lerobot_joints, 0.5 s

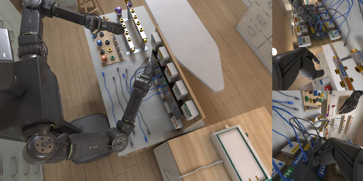R joints 50 9 -51 82 39 -50 -56, 639 66 212, 74 0 -67, -1 100 0, 0, tips 12 33 105, 14 47 106, 5 38 53, -8 36 47, -19 35 43. L joints -9 93 -4 120 31 -25 -4, 533 399 286, 68 46 -57, -58 82 -2, 12, tips 13 -22 104, 13 -56 105, 5 -37 62, -9 -34 55, -18 -33 50. Torso joints 843. Base. Camera 381 -348 1046, 13 38 -92, 95 -31 0
{"right_j1.pos": 50.1, "right_j2.pos": 9.4, "right_j3.pos": -50.5, "right_j4.pos": 81.6, "right_j5.pos": 39.1, "right_j6.pos": -50.5, "right_j7.pos": -56.2, "right_grip.pos": 0, "right_thumb_x.pos": 12.5, "right_thumb_y.pos": 33.1, "right_thumb_z.pos": 104.7, "right_index_x.pos": 14.4, "right_index_y.pos": 46.6, "right_index_z.pos": 106.0, "right_middle_x.pos": 5.3, "right_middle_y.pos": 38.0, "right_middle_z.pos": 53.0, "right_ring_x.pos": -8.5, "right_ring_y.pos": 36.0, "right_ring_z.pos": 46.9, "right_little_x.pos": -18.7, "right_little_y.pos": 35.1, "right_little_z.pos": 42.5, "left_j1.pos": -9.0, "left_j2.pos": 93.2, "left_j3.pos": -4.2, "left_j4.pos": 119.7, "left_j5.pos": 31.1, "left_j6.pos": -24.9, "left_j7.pos": -3.8, "left_grip.pos": 15, "left_thumb_x.pos": 12.6, "left_thumb_y.pos": -21.7, "left_thumb_z.pos": 104.1, "left_index_x.pos": 12.8, "left_index_y.pos": -56.4, "left_index_z.pos": 105.1, "left_middle_x.pos": 5.2, "left_middle_y.pos": -37.2, "left_middle_z.pos": 62.0, "left_ring_x.pos": -8.7, "left_ring_y.pos": -34.2, "left_ring_z.pos": 55.0, "left_little_x.pos": -18.1, "left_little_y.pos": -33.2, "left_little_z.pos": 49.8, "t1.pos": 843.4, "forward.pos": 0.0, "left.pos": 0.0, "turn_left.pos": 0.0}

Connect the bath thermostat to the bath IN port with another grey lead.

{"right_j1.pos": 49.8, "right_j2.pos": 9.5, "right_j3.pos": -50.6, "right_j4.pos": 81.9, "right_j5.pos": 38.9, "right_j6.pos": -50.3, "right_j7.pos": -56.1, "right_grip.pos": 0, "right_thumb_x.pos": 13.8, "right_thumb_y.pos": 49.8, "right_thumb_z.pos": 97.9, "right_index_x.pos": 16.5, "right_index_y.pos": 29.8, "right_index_z.pos": 98.9, "right_middle_x.pos": 5.3, "right_middle_y.pos": 38.0, "right_middle_z.pos": 52.9, "right_ring_x.pos": -8.6, "right_ring_y.pos": 36.3, "right_ring_z.pos": 47.6, "right_little_x.pos": -18.4, "right_little_y.pos": 35.2, "right_little_z.pos": 42.5, "left_j1.pos": 12.7, "left_j2.pos": 61.5, "left_j3.pos": -23.5, "left_j4.pos": 119.8, "left_j5.pos": 26.1, "left_j6.pos": -47.3, "left_j7.pos": -19.6, "left_grip.pos": 15, "left_thumb_x.pos": 12.8, "left_thumb_y.pos": -21.7, "left_thumb_z.pos": 104.1, "left_index_x.pos": 12.7, "left_index_y.pos": -56.7, "left_index_z.pos": 105.1, "left_middle_x.pos": 5.1, "left_middle_y.pos": -37.1, "left_middle_z.pos": 61.6, "left_ring_x.pos": -8.8, "left_ring_y.pos": -34.3, "left_ring_z.pos": 54.5, "left_little_x.pos": -17.4, "left_little_y.pos": -33.2, "left_little_z.pos": 49.2, "t1.pos": 845.7, "forward.pos": 0.2, "left.pos": 0.0, "turn_left.pos": 0.0}
